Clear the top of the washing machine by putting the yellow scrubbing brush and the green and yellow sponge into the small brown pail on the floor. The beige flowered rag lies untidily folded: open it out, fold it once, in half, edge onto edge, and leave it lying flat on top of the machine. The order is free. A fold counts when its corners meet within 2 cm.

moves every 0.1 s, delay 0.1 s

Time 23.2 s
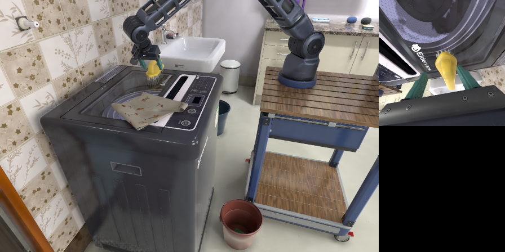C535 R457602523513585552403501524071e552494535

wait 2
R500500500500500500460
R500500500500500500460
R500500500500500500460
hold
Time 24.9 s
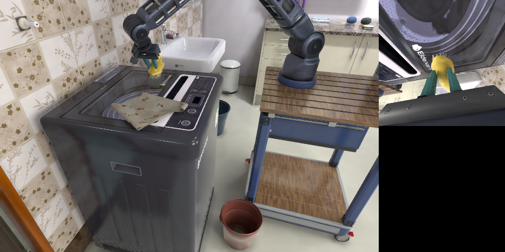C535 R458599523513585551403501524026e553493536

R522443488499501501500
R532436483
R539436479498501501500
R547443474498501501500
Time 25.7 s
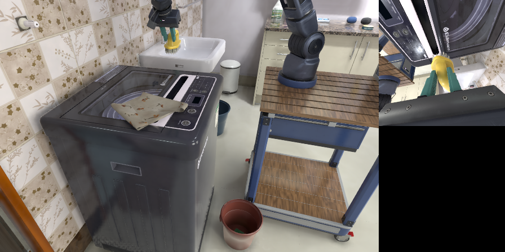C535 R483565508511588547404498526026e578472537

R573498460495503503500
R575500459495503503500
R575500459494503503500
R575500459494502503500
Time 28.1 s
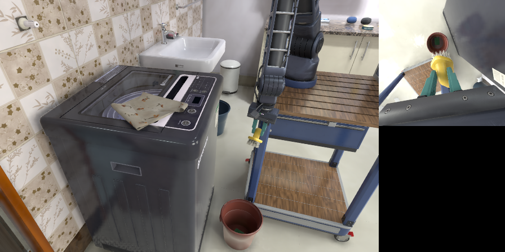C535 R572654456496600507412493546026e592478500

R498584499494503503500
R498584499494503503500
R498584498493502503500
R498584499493502503500
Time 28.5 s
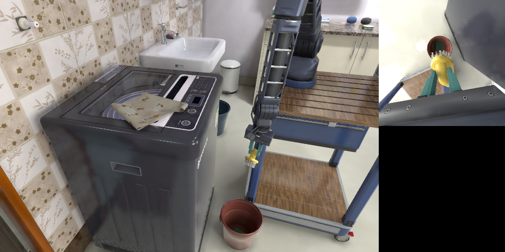C535 R572683456493600500414494550026e590498475

R498584499494503503500
R498583499494503503500
R498584499494503503500
R498584498493502503500e509593457
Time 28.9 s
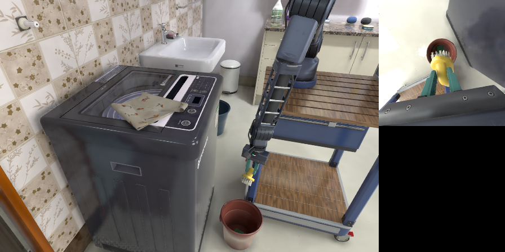C535 R572711455490599493415496553026e594525452

R498584498493502503500e509595464
R497584499494503503500e507594472
R498584499494503502500e506594479
R498584499494503502500
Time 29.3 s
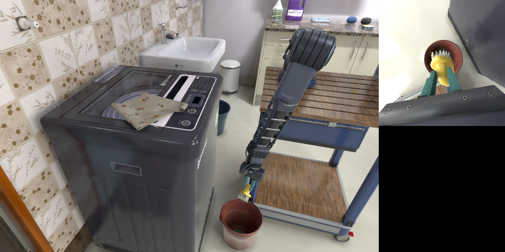C535 R571740455487598486417497556026e596557439

R498582498494502502500
R498578498495502502500e505584497
R499572499496502502500
R499564499
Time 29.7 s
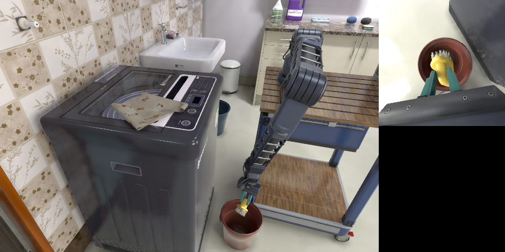C535 R571767455485597480418500558026e597587435

R499557499498501501500
R499552499e501552508
R499550500e502549509
R500549500
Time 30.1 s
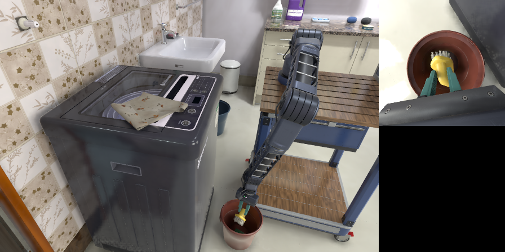C535 R571787454484596478419500559026e598608437

R500548500
R500544501
R500539501
R500529500
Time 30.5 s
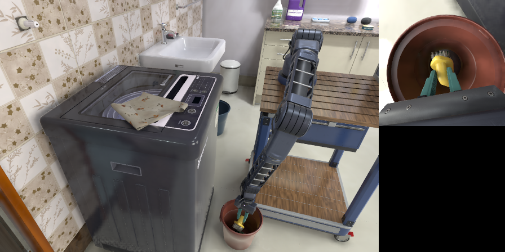C535 R571803455484596478419500559026e598624441

R500520500e504520506
R501512500
R501507500
hold
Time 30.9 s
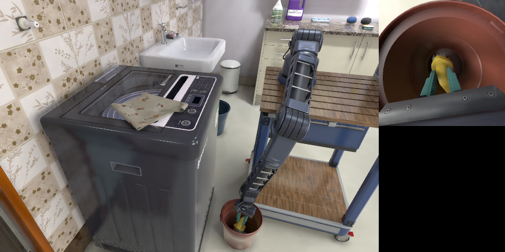C535 R571809454484596478419500559026e599631443

hold
hold
R500499500
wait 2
R500500500
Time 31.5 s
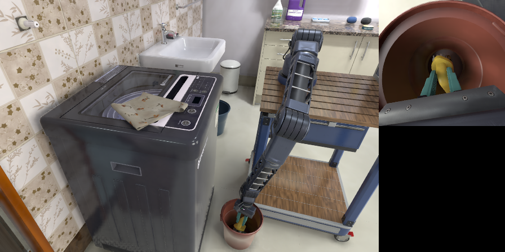C535 R571810454484596478419500559026e599632444

hold
R500499500
hold
hold
R500500500
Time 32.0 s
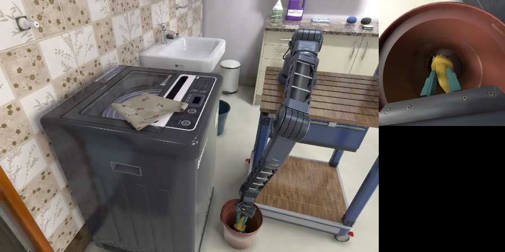C535 R571809454484596478419500559026e599631444

hold
R500501500500500500530
hold
hold
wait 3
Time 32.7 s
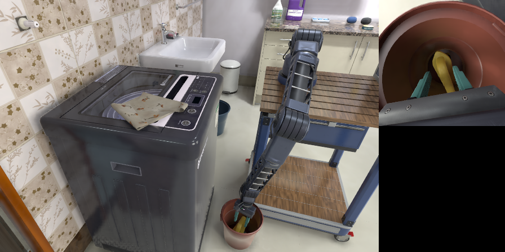C535 R571810454484596478419500559056e599632444

hold
hold
R500493500
R501484500
R501467500
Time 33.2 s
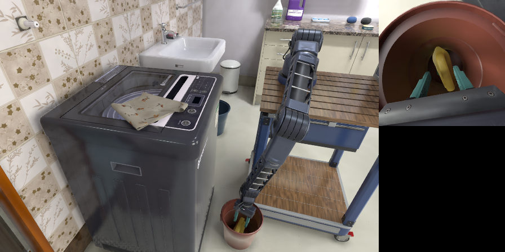C535 R571809454484596478419500559056e599631444

R500451500e500454485
R500434500e499438482
R500423500e499427483
R500417500e497419486
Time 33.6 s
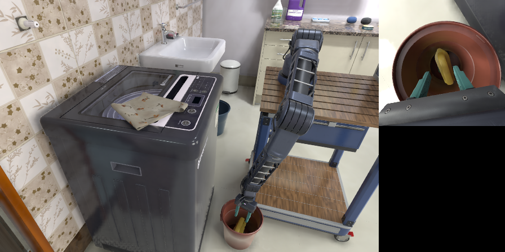C535 R571795454484596478419500559056e599618439

R499414500501501499500e496415490
R500414500
R500414501502501498500
R500415501502501498500e494410506
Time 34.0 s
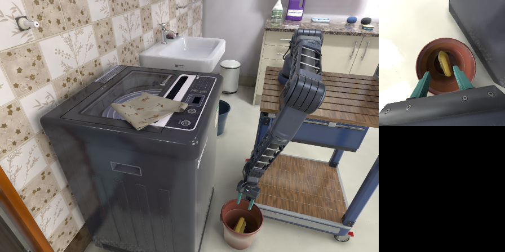C535 R571767454484596478419500559056e598590435

R499415501502501498500
R500414500502502498500
R500414501503502498500
R500414500e499406529
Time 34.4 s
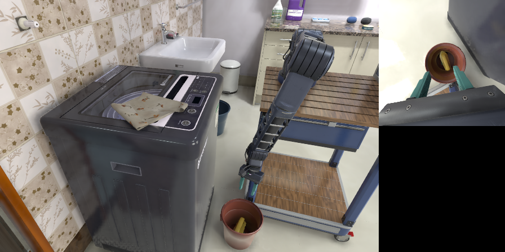C535 R571738455486597480420500560056e596560438

R500414501502501498500e501407535
R500415500502501498500e502408541
R500415501502501498500e500408550
R500415500502501498500
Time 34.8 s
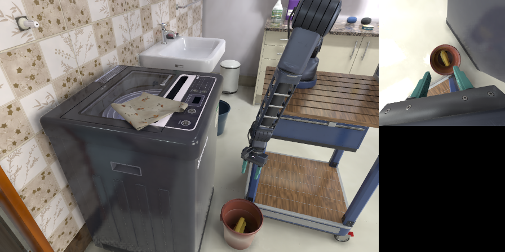C535 R571709455487598483421501562056e596529449

R500414501502501498500
R500414500502501498500
R500414500502501498500
R500415501502501498500
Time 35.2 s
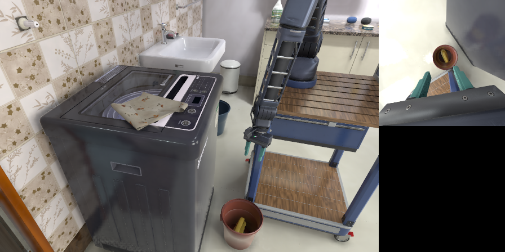C535 R571680455489598485422501563056e596499470

R499415500502501498497
R497415500503501498500
R493415499
R487416498502502498495
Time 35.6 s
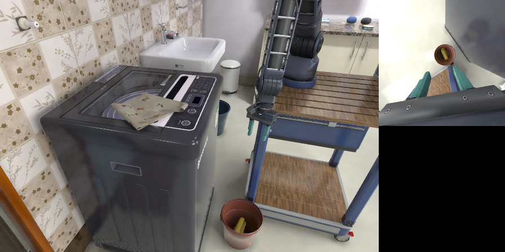C535 R571652455491599487423501564053e596476500

R481418498502502498490
R474420497502502498500
R470421496502501498495e523477549
R467421495502501498500
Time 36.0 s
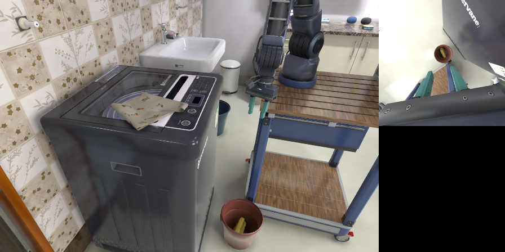C535 R566624455492599490424500565043e601463526

R467422495502501498496
R465423495502501498500
R463427495502501498500
R456437494502502498500
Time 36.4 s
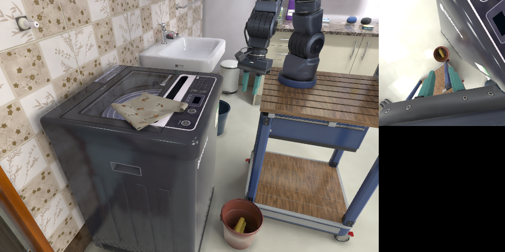C535 R555598454494599492425500566034e610457538

R448450493502502498500
R436468492
R426483491502501498500
R419494491502501498500
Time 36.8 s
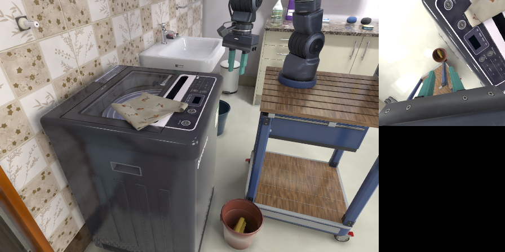C535 R539579452496600495426500568034e608457540

R416498490
R415500490502501499500
R415501490502502499500
R415502490
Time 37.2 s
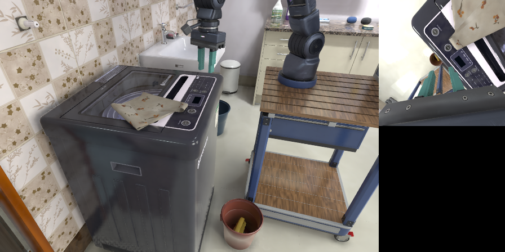C535 R511577449498600497427501568034e589466535

R416504490501502499500
R417508490501501500500
R420515490501501500500
R430524491501500500500
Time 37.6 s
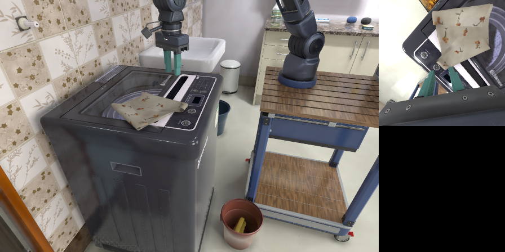C535 R482578446500600499428501570034e569480529

R442532492
R460537495
R476537496
R489531498
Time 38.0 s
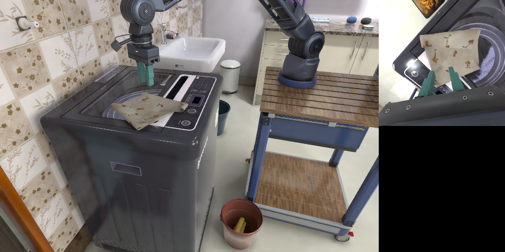C535 R461587444500600500428500570034e554496522

R496523499
R499513500
hold
hold
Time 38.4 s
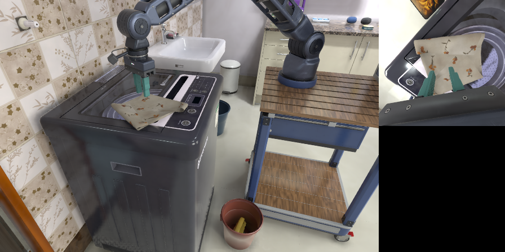C535 R458596443500600500428500570034e551501520

hold
hold
R500505500499501501500
R499511500498501502500
R499522500496502504500
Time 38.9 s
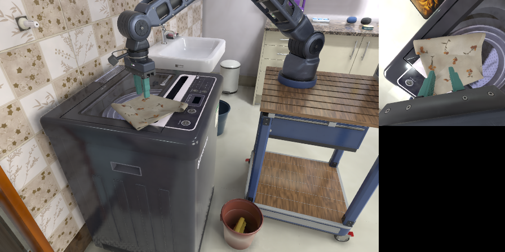C535 R458597443500600499428500570034e550501520

R498530500494502506500
R499536500494502507500
R499535500494501506500
R500530500
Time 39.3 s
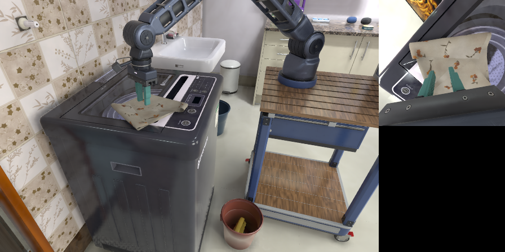C535 R458606443494600494430500571034e550500522

R499524500498500502500
R498518499
R497514498500498501500
R493509496500495500500
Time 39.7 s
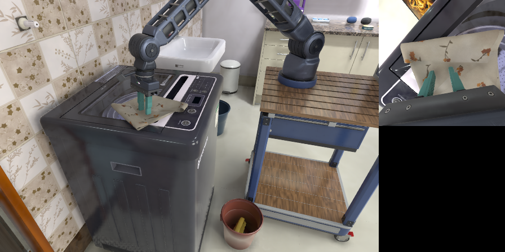C535 R458615443490599491430500572034e549502522

R488505493500491500500
R480504489500486500500
R474504486500482500500
R469504484500479500500
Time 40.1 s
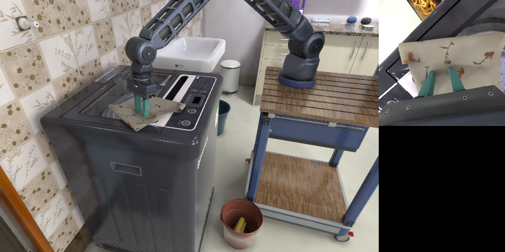C535 R454617441491599490424500565034e546506522

R468504483500478500500
R467504483500477500500
R467504482499477500500
R467504482499477500500
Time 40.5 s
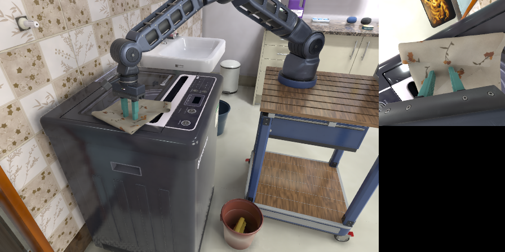C535 R444617436494599488411500545034e538519520

R467504482499477501500
R470504484500479501500
R474504486500482500500
R481504490500486500500
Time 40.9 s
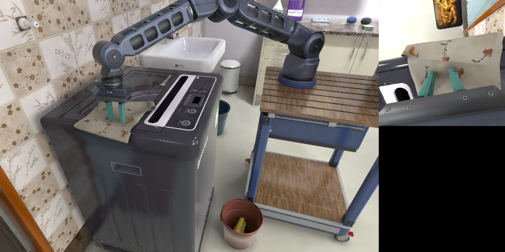C535 R433617430497599487402500520034e532535514

R487504493500490500500
R493504497
hold
hold
